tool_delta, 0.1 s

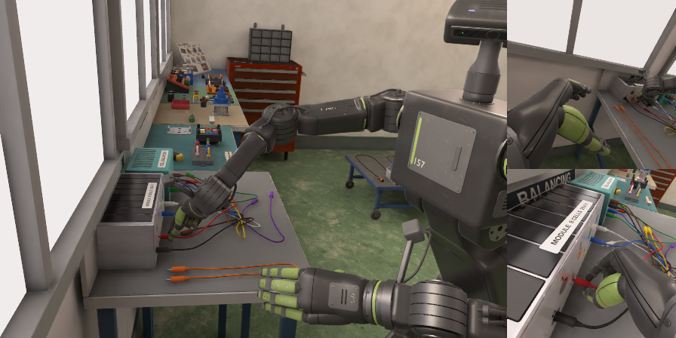R -179 561 950, -45 89 -4, -11 -1 99, 2, tips 15 35 123, 18 59 126, 7 45 63, -10 43 56, -22 42 51. L 98 412 570, -30 53 79, 95 23 21, 96, tips 15 12 123, 21 -106 124, 4 -106 125, -13 -107 122, -28 -104 102. Base. Camera 602, 2 36 93, 100 -6 0

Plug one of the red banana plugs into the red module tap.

R490501499501501499502t500499500i500500500m500500500r500499500l501500500 L501501500 B500500500
